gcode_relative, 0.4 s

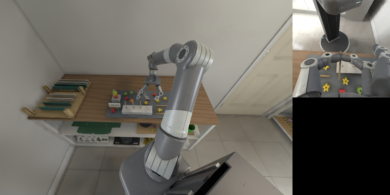R 399 -189 196, -55 43 -71, 57 82 5, 0, tips 0 -13 158, 30 100 173, 0 8 160, -30 106 172. Base. Head -33 49. Camera 5 114 789, 55 -36 -75, -55 -84 0

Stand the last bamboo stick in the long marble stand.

G91 G1 X7.3 Y-0.3 Z2.1 A4.2 B6.7 C-15.2 S0.5
